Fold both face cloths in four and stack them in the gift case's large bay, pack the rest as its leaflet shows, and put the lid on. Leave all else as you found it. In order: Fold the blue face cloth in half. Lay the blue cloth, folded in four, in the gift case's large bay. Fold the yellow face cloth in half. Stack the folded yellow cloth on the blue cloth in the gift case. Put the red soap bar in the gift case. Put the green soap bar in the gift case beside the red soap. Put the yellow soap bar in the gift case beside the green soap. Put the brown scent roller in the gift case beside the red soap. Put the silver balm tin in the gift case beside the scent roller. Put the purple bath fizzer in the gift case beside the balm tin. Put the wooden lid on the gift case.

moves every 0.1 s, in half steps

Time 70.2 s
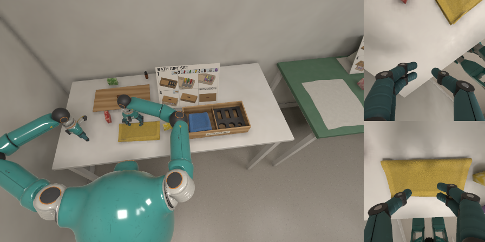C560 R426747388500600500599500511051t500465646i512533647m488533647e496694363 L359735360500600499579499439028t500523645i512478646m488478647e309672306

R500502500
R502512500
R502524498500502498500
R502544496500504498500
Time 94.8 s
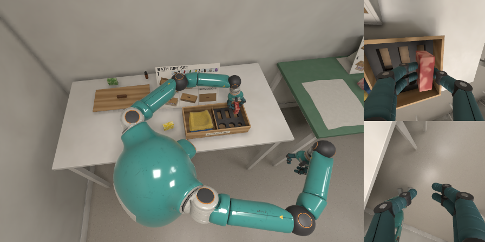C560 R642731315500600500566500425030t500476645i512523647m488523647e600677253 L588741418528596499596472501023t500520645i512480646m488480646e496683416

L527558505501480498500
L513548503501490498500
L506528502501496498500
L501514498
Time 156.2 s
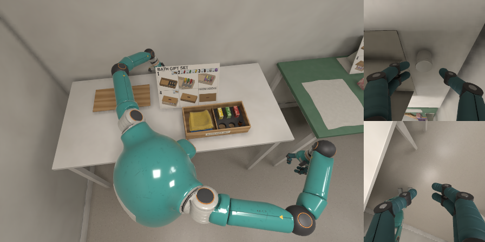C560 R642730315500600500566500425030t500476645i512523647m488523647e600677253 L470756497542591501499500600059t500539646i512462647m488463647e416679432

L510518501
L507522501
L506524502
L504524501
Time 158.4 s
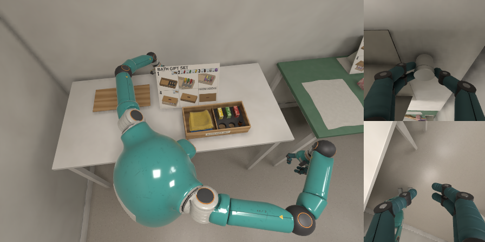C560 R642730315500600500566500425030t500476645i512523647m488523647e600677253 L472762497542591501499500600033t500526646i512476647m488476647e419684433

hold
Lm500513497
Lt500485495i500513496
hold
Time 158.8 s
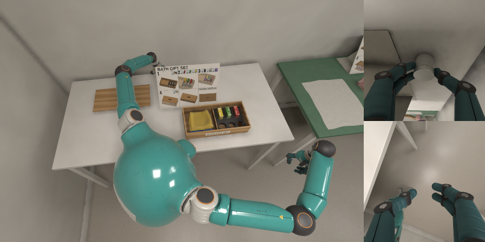C560 R642730315500600500566500425030t500476645i512523647m488523647e600677253 L472762497542591501499500600032t500525645i512476647m488476647e419684433

hold
L496492499
L490480499
L480468498
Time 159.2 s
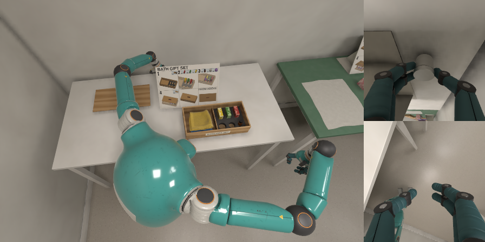C560 R642730315500600500566500425030t500476645i512523647m488523647e600677253 L471760497542591501499500600032t500525645i512476647m488476647e418683433

L470460498
L454458494
L440460493
L423466491499500502500
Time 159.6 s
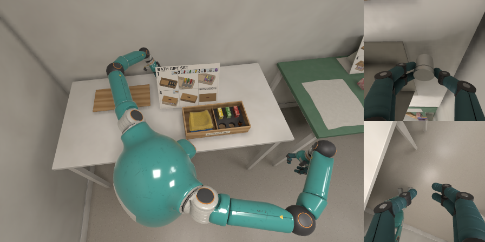C560 R642730315500600500566500425030t500476645i512523647m488523647e600677253 L460751495542591501499500600032t500525645i512476647m488476647e410676430

L413470487
L408472480499502502500
L407472469499506502500
L410472450496510505500
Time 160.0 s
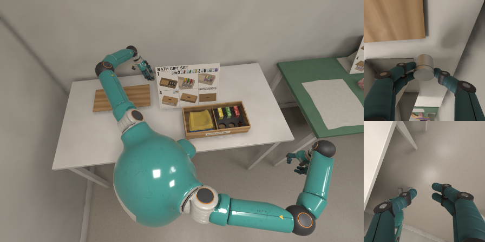C560 R642730315500600500566500425030t500476645i512523647m488523647e600677253 L440745490541591499502500600032t500525645i512476647m488476647e400669424

L416476435495512506500
L431478418493514508500
L443482404492516512500
L462484395491518513500
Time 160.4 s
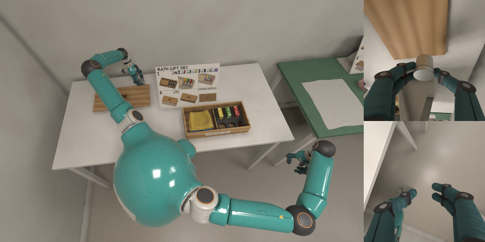C560 R642730315500600500566500425030t500476645i512523647m488523647e600677253 L426741471533594491512505599032t500525645i512476647m488476647e391656413

L480486389488518514500e472452446
L498488387487518512500
L511490385488518511500
L522490387488518511500
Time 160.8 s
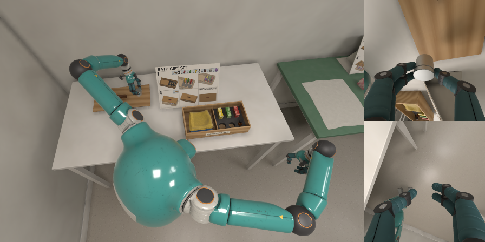C560 R642730315500600500566500425030t500476645i512523647m488523647e600677253 L426739446523595480524515596032t500525645i512476647m488476647e387646402

L534490394486518509500
L552492407486518509500
L571492419486518507500
L590494430488518505500e507520528
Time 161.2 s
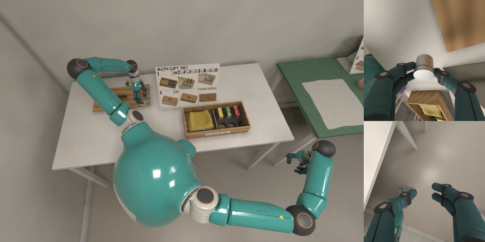C560 R642730315500600500566500425030t500476645i512523647m488523647e600677253 L438737427513594469535525590032t500525645i512476647m488476647e387642399

L602494441490516502500e513536546
L610494453492516501500
L615494460493516499500
L618498468494514498500
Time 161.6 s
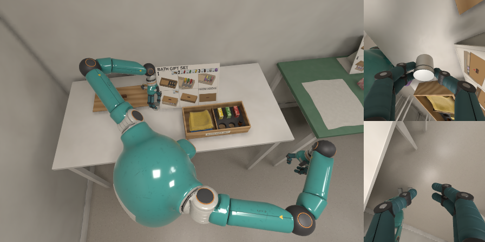C560 R642730315500600500566500425030t500476645i512523647m488523647e600677253 L462736417508592462546530584032t500525645i512476647m488476647e392652411

L619498474494514495500
L620500478497514492500
L621500481499514492500
L622500482501512490500e594568556
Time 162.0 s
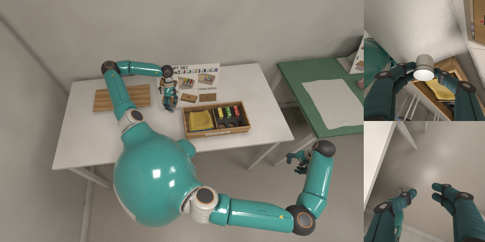C560 R642730315500600500566500425030t500476645i512523647m488523647e600677253 L487736412508591460556529578032t500525645i512476647m488476647e406671427

L623500481501512487500
L621500481503512487500
L619500480503512487500
L619500480505512486500
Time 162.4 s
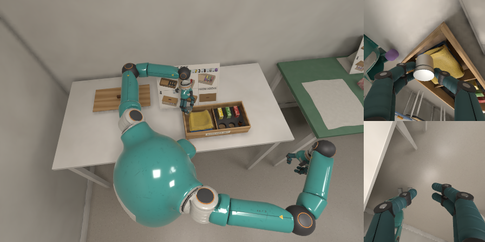C560 R642730315500600500566500425030t500476645i512523647m488523647e600677253 L514736408513591461565522573032t500525645i512476647m488476647e429682435

L619500480506512484500
L618500481506512484500
L619500480506512484500m500513495
L621500481505510486500
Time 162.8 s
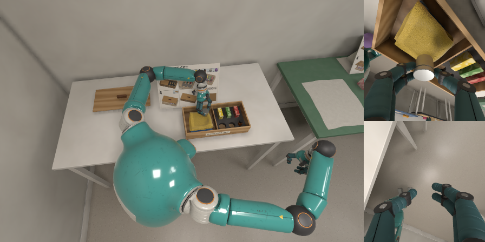C560 R642730315500600500566500425030t500476645i512523647m488523647e600677253 L539736404519591463573512567032t500525645i512476647m488476647e451689435

L621498481505510486500
L619500480505512488500
L618502481504510490500
L611514483504508493500
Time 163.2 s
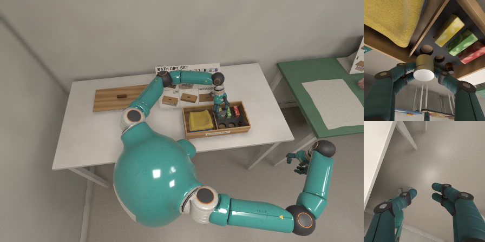C560 R642730315500600500566500425030t500476645i512523647m488523647e600677253 L565736400523590463579505561032t500525645i512476647m488476646e475691429

L598528485502506494500
L579546489
L559560493
L535562496
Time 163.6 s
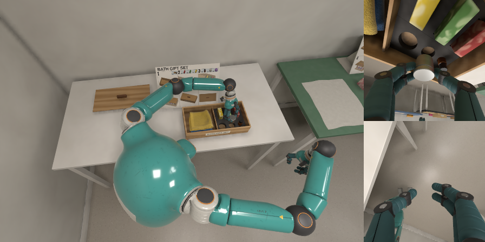C560 R642730315500600500566500425030t500476645i512523647m488523647e600677253 L581746397523590463580503559032t500525645i512476647m488476646e491695418

L518552497501500498500
L508532499
L503516500
hold
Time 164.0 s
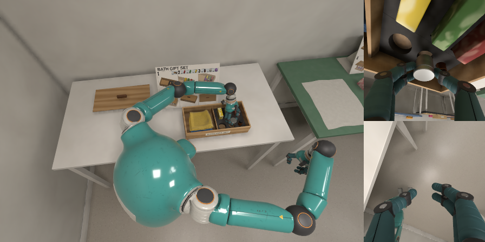C560 R642730315500600500566500425030t500476645i512523647m488523647e600677253 L582752397524590464580503559032t500525645i512476647m488476646e494698415

hold
hold
L500502500502500501500
L501504498503500503500
L503508497506500502500
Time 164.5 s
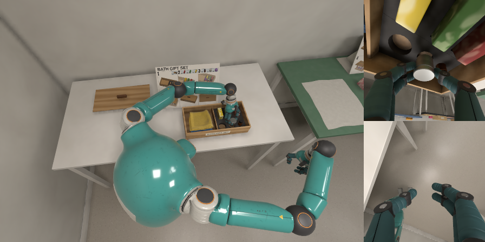C560 R642730315500600500566500425030t500476645i512523647m488523647e600677253 L583753397523591465580503559032t500525645i512476647m488476646e494698415

L501510498
L501510498503500503500
L500510500503500503500
L501510498
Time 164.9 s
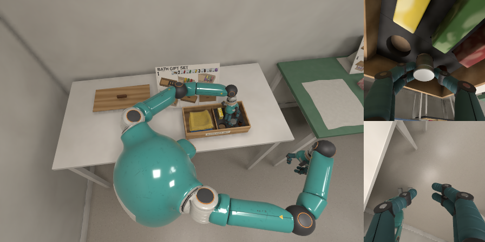C560 R642730315500600500566500425030t500476645i512523647m488523647e600677253 L583755397522592467580502559032t500525645i512476647m488476646e495698414

L500512500
L500512500
L500512500
L500512500
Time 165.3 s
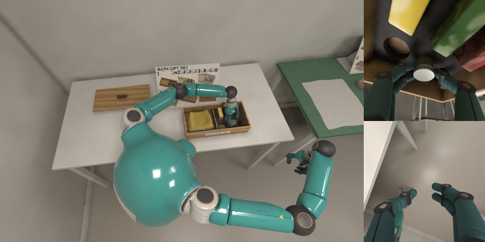C560 R642730315500600500566500425030t500476645i512523647m488523647e600677253 L583758397522592467580502559032t500525645i512476647m488476646e496700413

L500512500
L500512500
L500512500
L500510500
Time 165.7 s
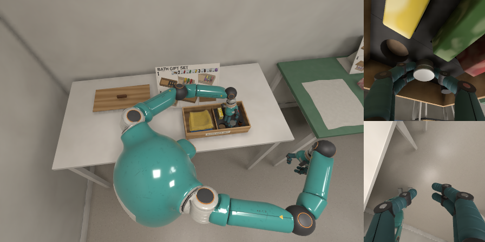C560 R642730315500600500566500425030t500476645i512523647m488523647e600677253 L583760397522592467580502559032t500525645i512476646m488476646e496701413

L500514500
L500500500
hold
hold
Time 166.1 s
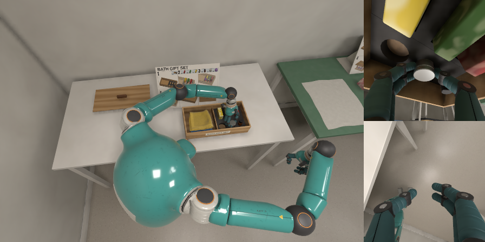C560 R642731315500600500566500425030t500476645i512523647m488523647e600677253 L583760397521592467580502559032t500526645i512476646m488477646e496701413

R500496500
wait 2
Lt500491497i500507498m500507498
Lt500498500i500501500m500501500
Lt500501500i500499500m500499500
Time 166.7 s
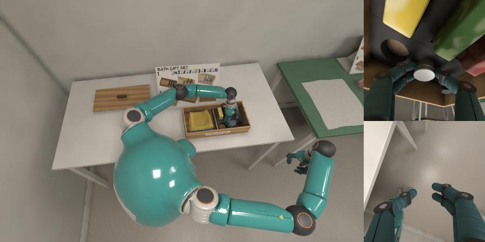C560 R642730315500600500566500425030t500476645i512523647m488523647e600677253 L583760397522592467580502559034t500527645i512476646m488476646e496701413

Lt500502500i500497500m500498500
Lt500503500i500496500m500496500
Lt500503500i500496500
hold
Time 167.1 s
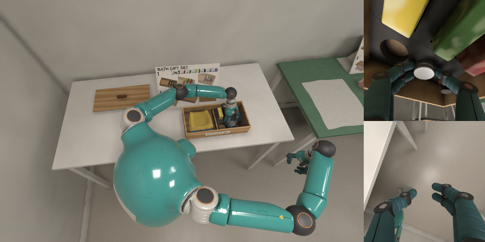C560 R642730315500600500566500425030t500476645i512523647m488523647e600677253 L583760397522592467580502559041t500530646i512472646m488472646e496701413

hold
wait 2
L500486500t500504500i500496500m500495500
L499468502i500495500
L492448501504506498500m500495500
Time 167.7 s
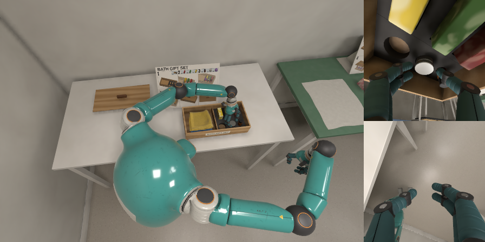C560 R642730315500600500566500425030t500476645i512523647m488523647e600677253 L583755397522592468581502559049t500534646i512468646m488468646e495699414

L481438497505516497500
L466434494511534494500
L451442489515550489500
L438458486519568487500
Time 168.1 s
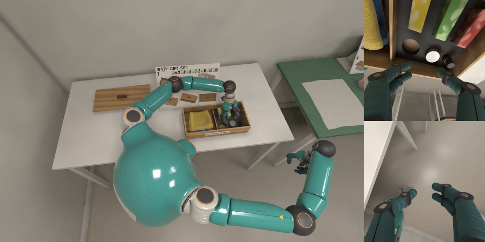C560 R642730315500600500566500425030t500476645i512523647m488523647e600677253 L574743395519594471594491534051t500535645i512467646m488466646e490692420

L429476480520580486500
L426490475520586486500
L424496471520588486500
L424498471521590489500
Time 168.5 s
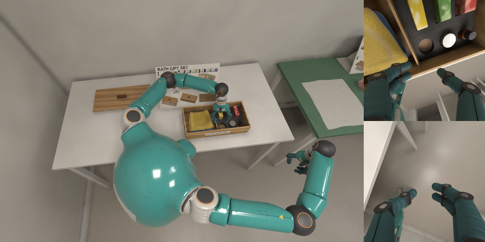C560 R642730315500600500566500425030t500476645i512523647m488523647e600677253 L558740390512597477593481469051t500535645i512466646m488466646e481690426

L426498469518590489500
L426500469515590492500
L424500471514592493500
L426500469512592495500
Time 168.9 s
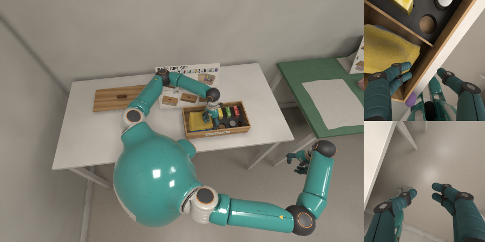C560 R642730315500600500566500425030t500476645i512523647m488523647e600677253 L544740384506598483558482421051t500535645i512466646m488466646e474688429

L426500469511590496500
L426500469510590498500
L426498469508592499500
L426498469506592502500
